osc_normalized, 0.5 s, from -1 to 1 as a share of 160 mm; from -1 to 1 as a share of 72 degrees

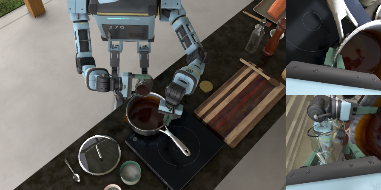R 526 133 235, -6 99 -11, 49 -7 -87, 77. L 662 235 111, 28 -15 -95, -22 -97 8, 7. Camera 1308 141 1421, -52 -2 -85, -3 100 0

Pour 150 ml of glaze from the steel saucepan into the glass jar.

[-0.009, -0.004, 0.003, 0.000, 0.000, 0.000, -0.23, 0.000, 0.000, 0.000, 0.000, 0.000, 0.000, 1.00]
